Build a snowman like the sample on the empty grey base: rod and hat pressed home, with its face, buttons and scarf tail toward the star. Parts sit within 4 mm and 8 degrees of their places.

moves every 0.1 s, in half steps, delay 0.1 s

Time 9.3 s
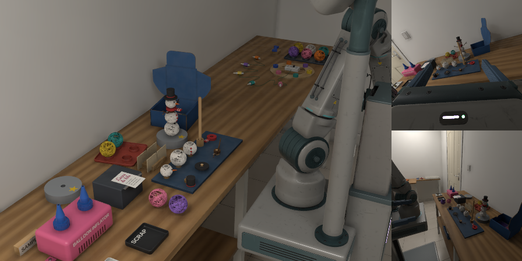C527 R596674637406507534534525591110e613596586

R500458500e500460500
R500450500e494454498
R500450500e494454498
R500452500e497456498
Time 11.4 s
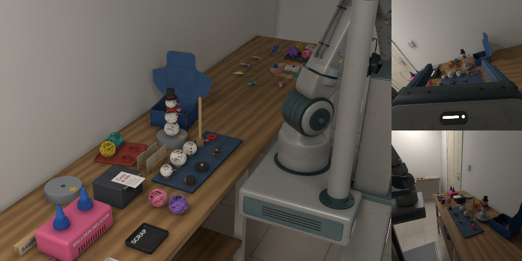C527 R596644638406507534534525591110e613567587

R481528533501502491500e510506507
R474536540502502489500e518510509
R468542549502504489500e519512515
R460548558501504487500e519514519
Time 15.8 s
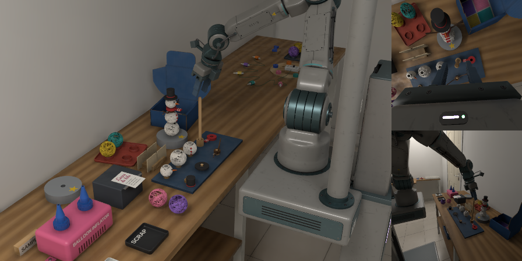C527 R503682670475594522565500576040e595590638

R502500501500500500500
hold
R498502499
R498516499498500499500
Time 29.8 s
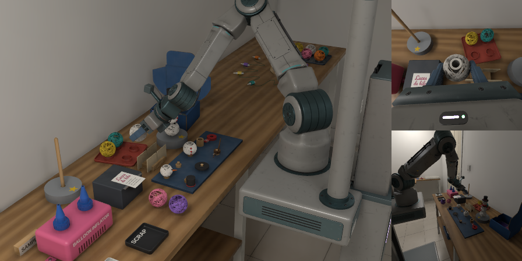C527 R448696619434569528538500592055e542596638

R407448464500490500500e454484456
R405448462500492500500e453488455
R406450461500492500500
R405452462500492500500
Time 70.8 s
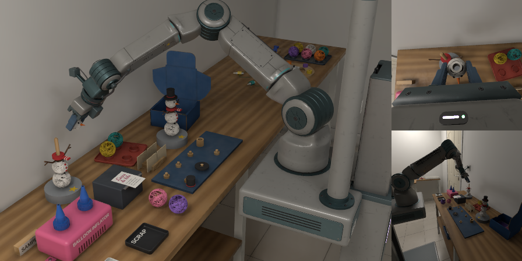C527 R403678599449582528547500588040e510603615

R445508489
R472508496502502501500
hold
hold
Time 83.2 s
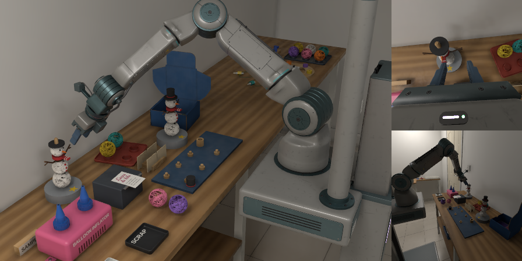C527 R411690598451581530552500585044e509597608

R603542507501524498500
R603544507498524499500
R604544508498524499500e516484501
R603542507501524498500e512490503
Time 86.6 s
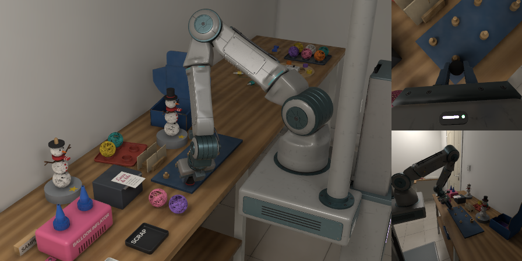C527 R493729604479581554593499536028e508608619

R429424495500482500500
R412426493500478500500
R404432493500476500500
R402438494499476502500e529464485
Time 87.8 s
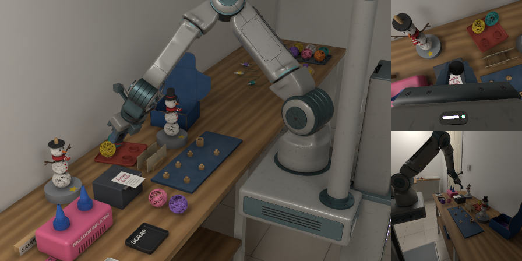C527 R435689600457582538565499576028e522586609

R396448492499476502500
R393454493501476503500
R393460493502478501500
R391472492500480500500
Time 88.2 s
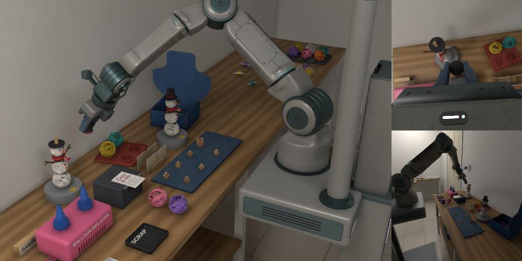C527 R412679598451582530551499586028e516591610

R394486491500484500500
R415502495501490503500
R443510496
R472508499502498501500
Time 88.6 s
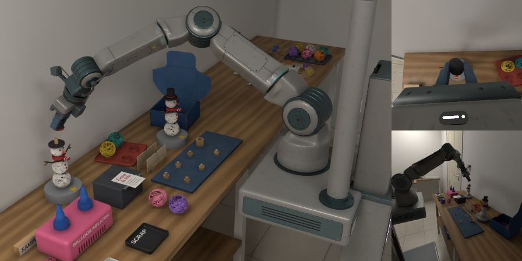C527 R392677596449582524543500590028e505604608

hold
R502500501500500500500
hold
hold
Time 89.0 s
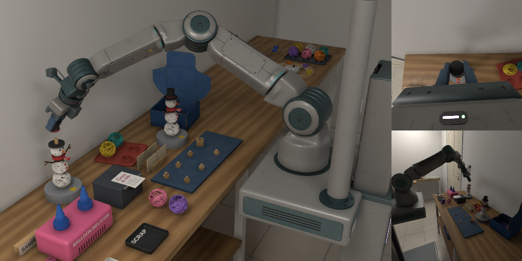C527 R390677596449582524542499591028e502607607

hold
R498518499
R497534501
R497538501
R500530500e493516507
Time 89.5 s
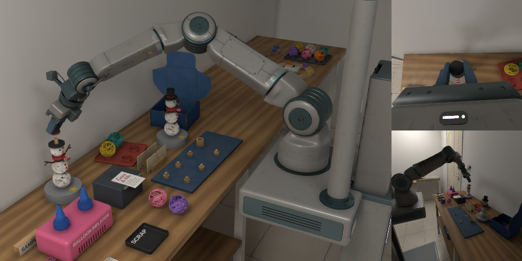C527 R390681596449582525542499591028e501608607

R501526498
R500526500
R500524500
R500516500
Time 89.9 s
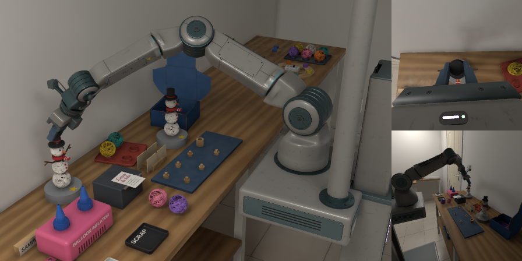C527 R390687596449582525542500591028e500611608

R502510501
R500508500
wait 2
R500502500
R500498500
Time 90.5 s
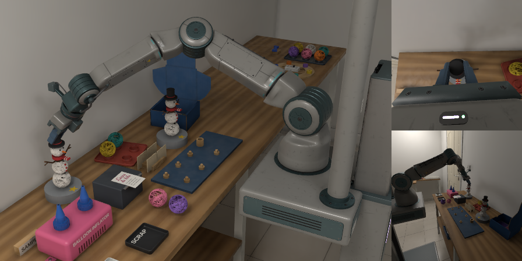C527 R390688596448582525542499591028e499612608

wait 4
R500496500
hold
hold
R501496498499500502512
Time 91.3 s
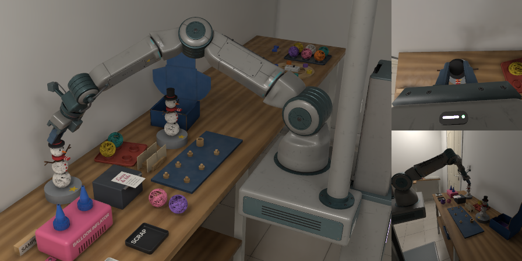C527 R390688596449582525542499591028e499612608

hold
hold
hold
R499490502
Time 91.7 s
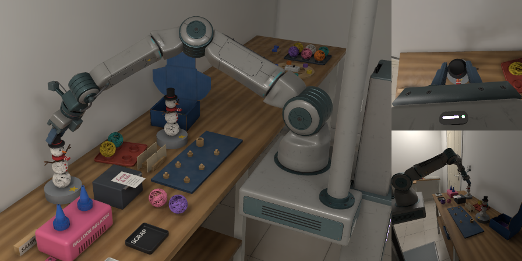C527 R390688596448582524542500591040e500611608

R502470501
R511448498499500497539
R526434489498500496500
R544432481497500493500
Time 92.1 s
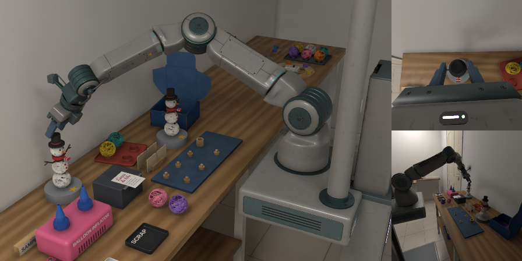C527 R391680596449583524542500591062e501609608

R559444471497500491500
R559462471497500491500
R547476478495500492500
R529488488
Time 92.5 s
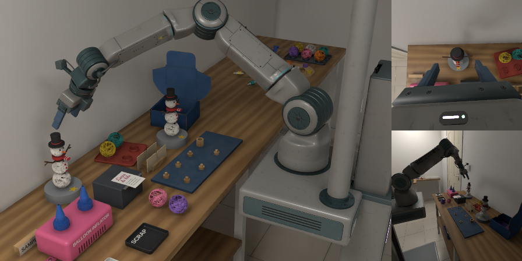C527 R403669590454586522542499591079e509598608

R512496496499500497500
hold
R498500499
hold
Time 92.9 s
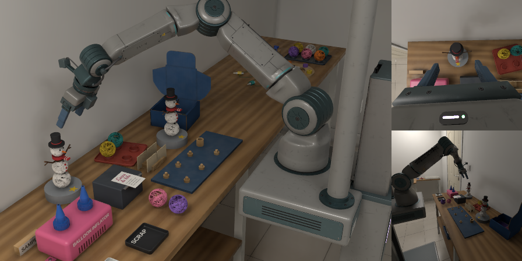C527 R405668589455587521542499591079e511596609

hold
hold
hold
hold
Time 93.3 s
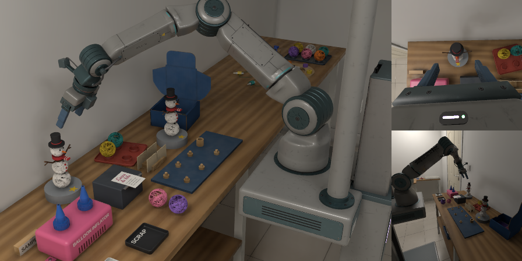C527 R405668589455587521542499591079e511596608

hold
hold
hold
hold
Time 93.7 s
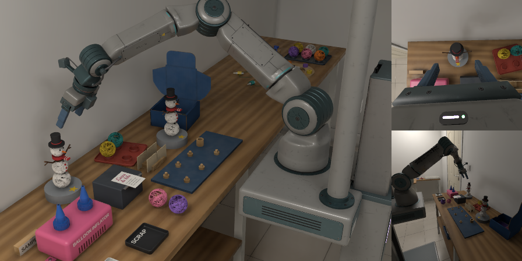C527 R405668589455587521542499591079e511596608

done
